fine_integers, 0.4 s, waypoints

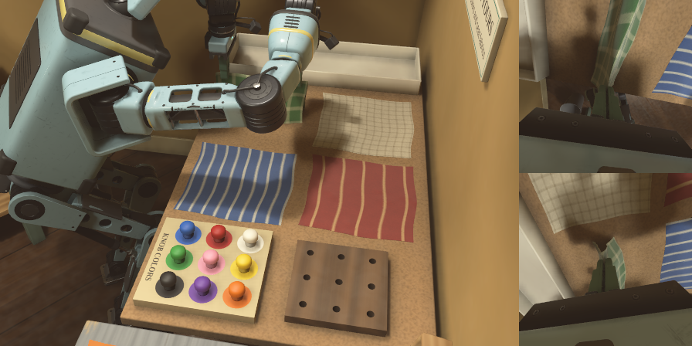R 557 -170 916, 0 1 -100, -47 -88 -1, 2. L 387 -70 916, 0 -1 -100, -49 -87 0, 2. Base. Camera 76 -1323 1730, 23 70 -67, 95 -31 -1
55733,-16987,91557,-30374,7589,-24,218,38720,-7009,91563,30339,-7933,79,191,0,0,0

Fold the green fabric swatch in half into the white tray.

55742,-16867,93855,-30365,7588,-15,528,38733,-6890,93846,30261,-7990,66,0,11,6,-1
